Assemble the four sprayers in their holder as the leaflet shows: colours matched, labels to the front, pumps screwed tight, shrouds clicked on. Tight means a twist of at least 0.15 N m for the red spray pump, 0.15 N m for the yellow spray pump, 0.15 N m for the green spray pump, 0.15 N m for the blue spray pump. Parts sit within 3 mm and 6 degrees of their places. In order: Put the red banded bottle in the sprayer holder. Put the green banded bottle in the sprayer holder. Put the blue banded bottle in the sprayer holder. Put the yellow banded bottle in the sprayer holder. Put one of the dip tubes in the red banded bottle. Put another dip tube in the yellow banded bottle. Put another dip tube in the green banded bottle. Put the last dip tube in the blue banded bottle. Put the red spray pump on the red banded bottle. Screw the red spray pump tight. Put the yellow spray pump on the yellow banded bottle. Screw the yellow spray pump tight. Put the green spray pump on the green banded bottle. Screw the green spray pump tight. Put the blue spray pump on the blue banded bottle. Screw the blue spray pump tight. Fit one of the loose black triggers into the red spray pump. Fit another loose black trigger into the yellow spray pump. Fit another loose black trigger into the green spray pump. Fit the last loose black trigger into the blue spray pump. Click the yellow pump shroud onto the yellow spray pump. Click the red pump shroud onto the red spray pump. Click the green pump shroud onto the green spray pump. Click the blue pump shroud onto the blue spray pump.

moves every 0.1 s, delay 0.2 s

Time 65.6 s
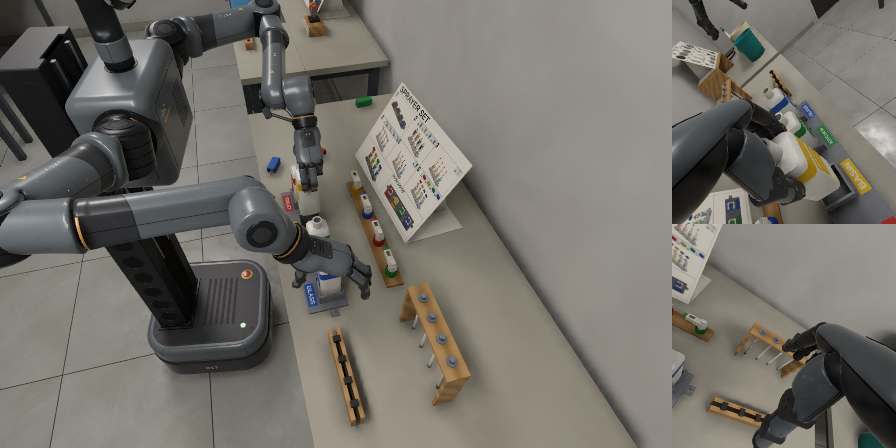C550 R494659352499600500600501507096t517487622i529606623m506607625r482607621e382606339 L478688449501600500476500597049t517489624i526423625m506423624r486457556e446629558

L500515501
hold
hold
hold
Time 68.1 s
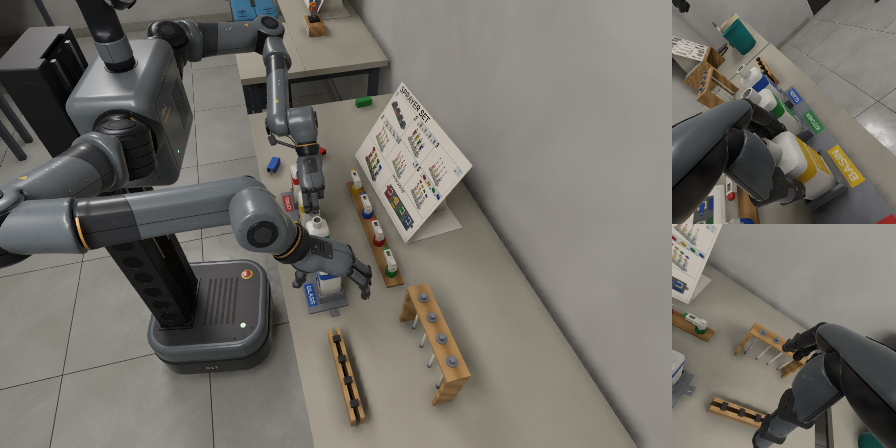C550 R494659352499600500600501507096t517487622i529606623m506604625r482605621e382606339 L479707448501600501477500597049t517489624i526423625m506423624r486457556e446641555

Rm500480463r502470454
Rr500493474
hold
Rr500500495
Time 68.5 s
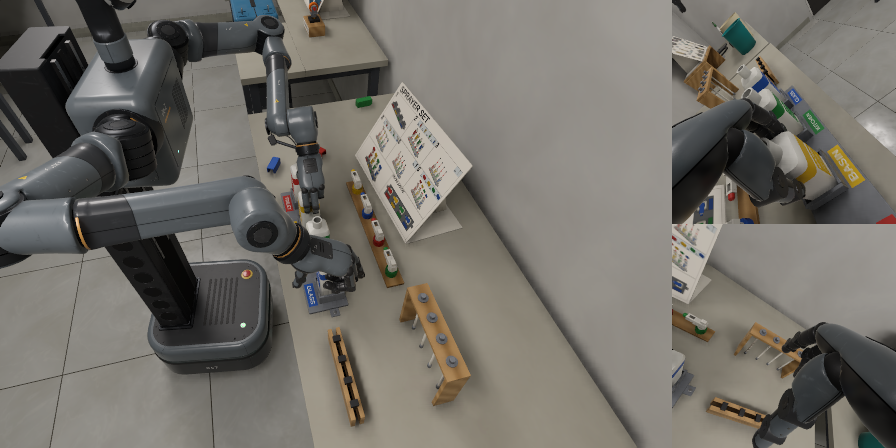C550 R494659352499600500600501507071t517487622i529605624m506545581r487540579e382606339 L479707448501600501477500597049t517489624i526423625m506423624r486457556e446641555

R505500501t500505502i499490502r500501495 L500500500t502484498i499508499m500508499
R513499504500499500500t500511502i498484500 Lt500501500i500501500m500501500
R524505507500497500500i499485498 L501499500i500499500m500499500
R534514510500496500500t500511500i499488492 L501498500t500501500i500498500m500498500
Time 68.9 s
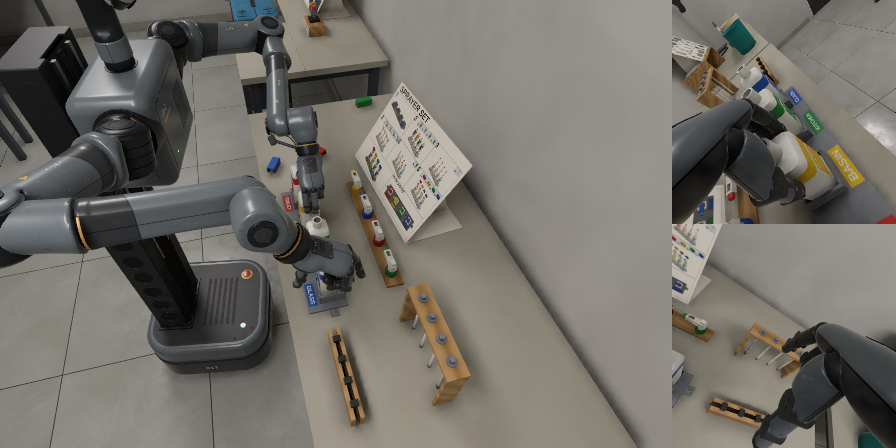C550 R495659352499600500600501507069t517488622i529603624m506544575r487540568e383606339 L479707448501600501477500597049t517489624i526423625m506423624r486457556e446641555

R541522512500496500500t500510496i499489486 L501492500t500501500i500497500m500497500
R543526512500496500500t500510491i499489487 L500482500t500502500i500497500m500497500e501486502
R542527512500496499500t500512485i499492492 L501470502500499501500t500506500i501492500m500491500r500501504
R541527512500496499500t500511487i500497497 L503458506500498500500i501491500m500491500r500503506
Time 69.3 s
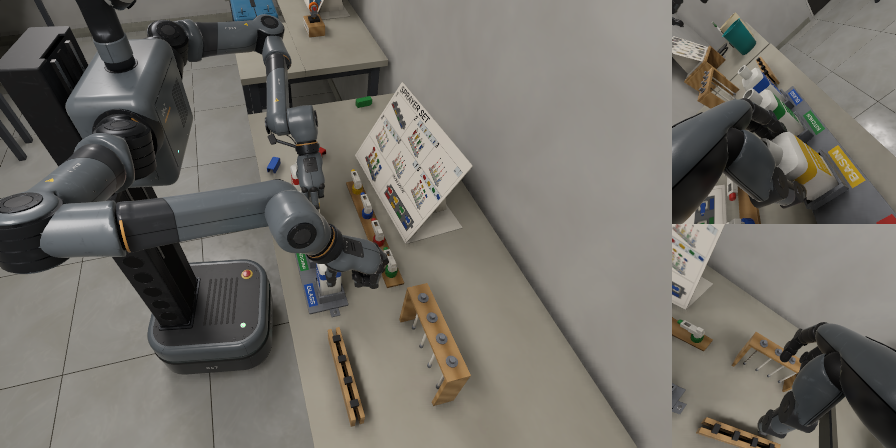C550 R509664356498600500599502513044t517502623i527583617m506544575r487540566e398606338 L479706448501600500477500597054t517491624i527421625m506421625r486457556e446640556

R542527512500496499500t500506497i500498499 L506454514500496500500t500503500r500502507
R543527513500496499500t500509500i499489497m500500498r500500498 L512457524500493501500r500501506
R541528513500496499500t500502498i500499500m500501500r500500501 L517466534500490501500t500499500r500500505
R538529512500496499500t500500497r500500501e540515518 L521476542500488500500
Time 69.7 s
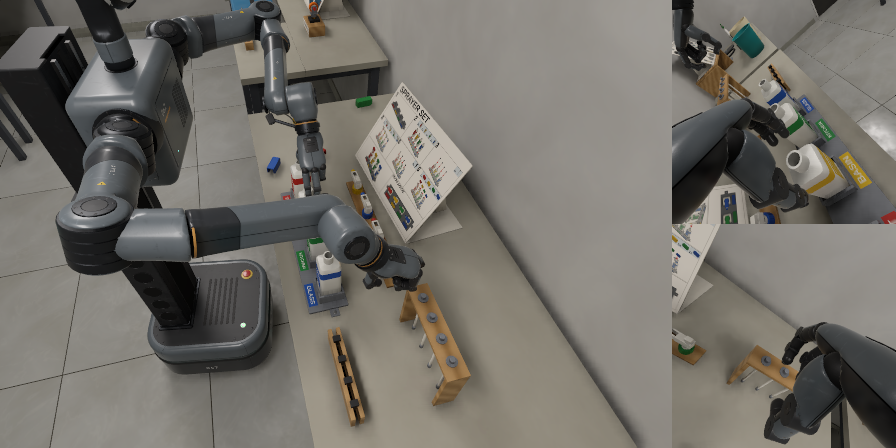C550 R528676361498600500598502519027t517516609i527575609m506544575r487540566e419610340 L481689451501600500474500596068t517497624i527412625m506412625r487460562e445630559

R529528508499497499500t500498497m500500501e532513517 L520483547500487500500
R517525504t500501499i500499500 L515487550501486500500e470485525
R506518501500500499500t500501499i500501500 L509488551501485500500e467486524
L505488551500484500500e464487522
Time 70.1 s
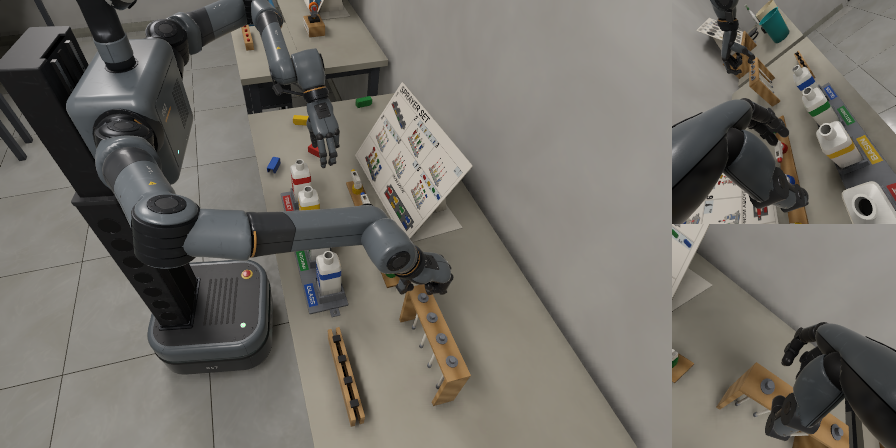C550 R544689366498600500597502525025t517518608i526573609m506544575r487540567e436617348 L489677469501600500457501590068t517496624i527411625m506411625r487460566e435623570

R499501499 L501489552500484501500e461486520
L499489553500485501500e459485517
L498489552500485500500
L497489552501484500500
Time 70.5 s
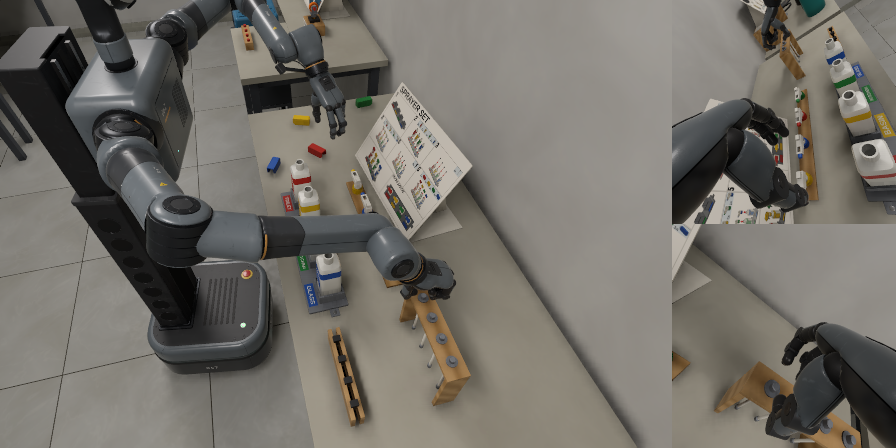C550 R546694366499600500597501525023t517519607i526574609m506544575r487540567e439619349 L492672492501600500437500577068t517496624i527411625m506411625r487459566e418617580

L495489552501484501500
L493488552500485501500
L492488552500485500500
L492489552501485500500
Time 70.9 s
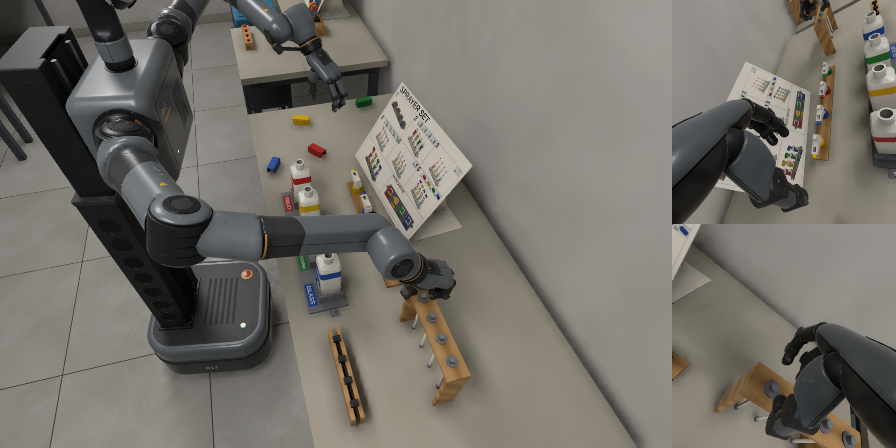C550 R546694366499600500597501525024t517519607i526574609m506544575r487540567e439619349 L490667516500600500420500560068t517496624i527411625m506411625r487459566e399610585

L491489551501485500500
L491489551500485500500
L491489552500485501500
L491489552501484501500e475496494
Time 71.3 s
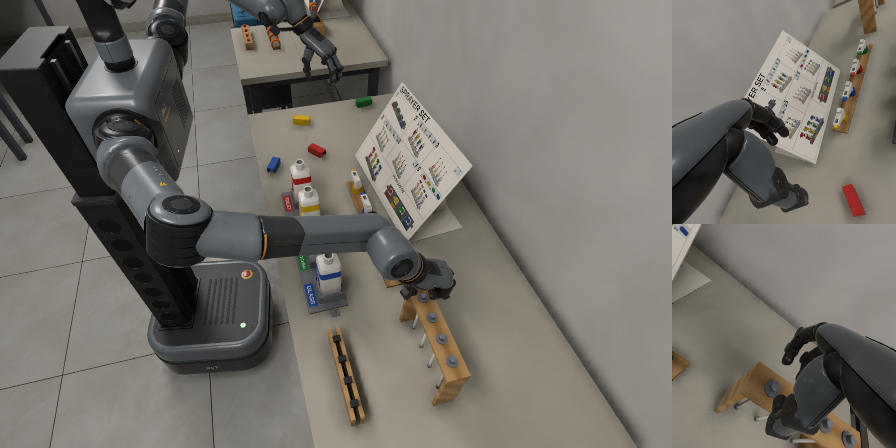C550 R546694366499600500597501525024t517519607i526574609m506544575r487540567e439619349 L486662539501600500408501540068t517496624i527411625m506411625r487459566e381605584

L491489552501484500500
L491488551500485500500
L491490551500485501500
L491493551501485501500
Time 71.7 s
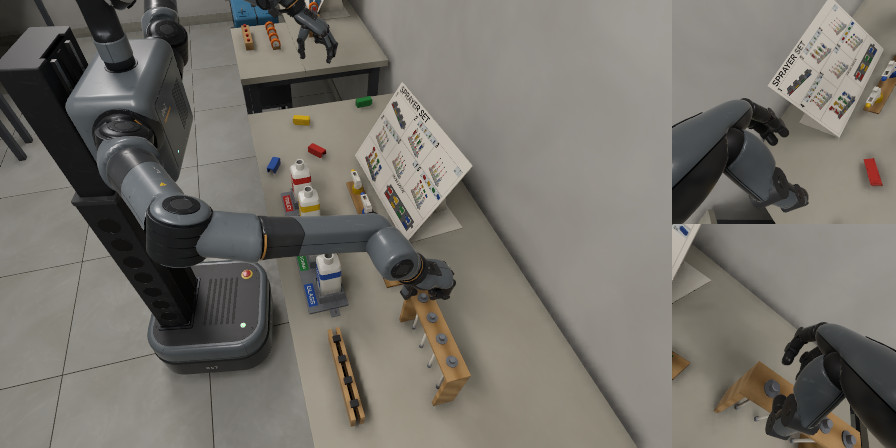C550 R546694366499600500597501525024t517519607i526574609m506544575r487540567e439619349 L482657562501600500401501517068t517496624i527411625m506411625r487459566e369602581

L493501541501488500500
L496511525500493500500
L498513511500497500500
L499507503
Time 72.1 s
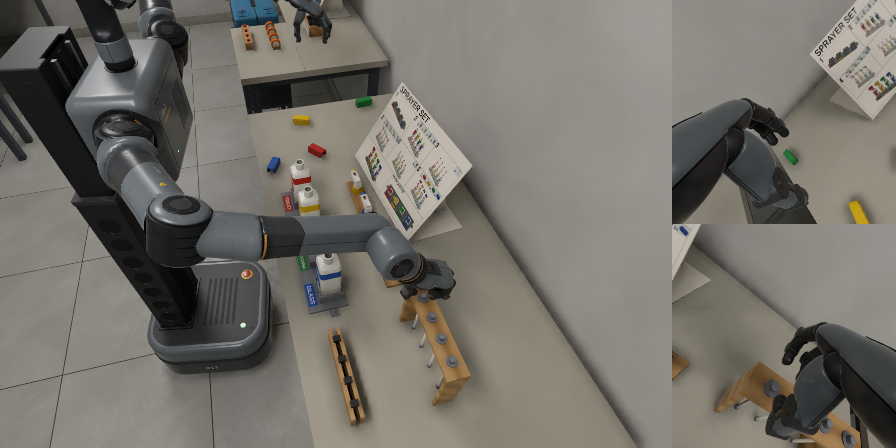C550 R546694366499600500597501525024t517519607i526574609m506544575r487540567e439619349 L478654583500600500400500495068t517496624i527411625m506411625r487459566e364600579

hold
L500500499
hold
R500502500t500504500i500495500
